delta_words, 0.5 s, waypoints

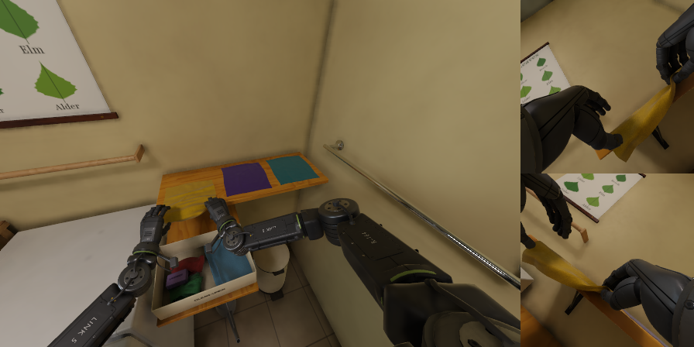R -191 487 456, -46 58 67, -33 -81 48, 0, tips 14 42 101, 18 50 105, 3 47 104, -10 44 103, -24 46 92. L -320 473 402, -8 47 88, 5 88 -46, 44, tips 12 -12 104, 17 -69 105, 3 -68 105, -11 -67 102, -23 -70 92. Base. Head -20 35. Camera 751, 0 58 81, 100 0 0

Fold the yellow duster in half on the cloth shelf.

R left 1 down 1 away 1t501509495i499489495m500497499r500500500l500500500 L left 12 up 27 away 54 tipnear 15 tipright 1 close 15t500493500i500509500m500509500r500508500l500509500 B500500500
